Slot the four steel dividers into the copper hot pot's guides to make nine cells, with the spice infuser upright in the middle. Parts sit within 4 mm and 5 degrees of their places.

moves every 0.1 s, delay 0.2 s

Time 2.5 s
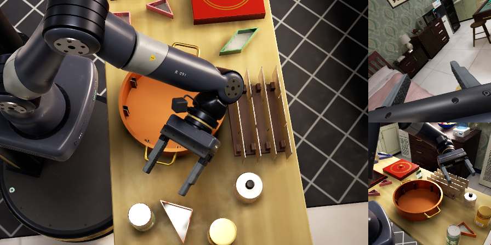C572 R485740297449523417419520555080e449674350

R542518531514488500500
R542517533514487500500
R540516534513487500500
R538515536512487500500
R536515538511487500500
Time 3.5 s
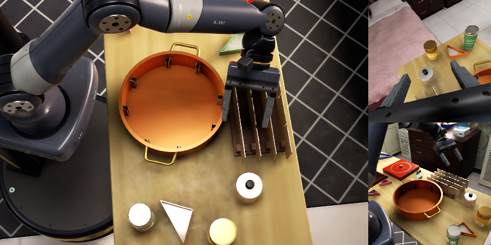C572 R529757335488561422401501515080e461684366

R524509541508487500500
R517507531506490500500
R510504521504493500500
R504502510
R501501503501499499500
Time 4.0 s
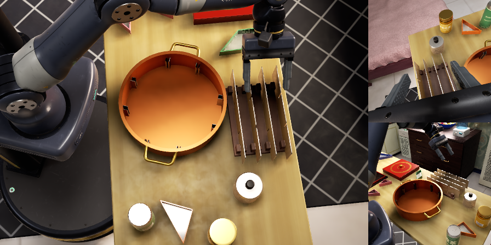C572 R542761356505572431400499493080e464689374

hold
hold
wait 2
R498500498
hold
hold
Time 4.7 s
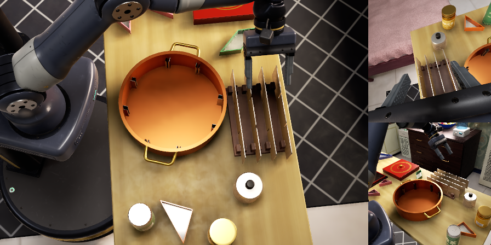C572 R543761358507573432400500491080e464690375

hold
R497511497500500500460
R496522494501500500460
R495532491501500500460
R494538489500500500460
R494540490500499500464
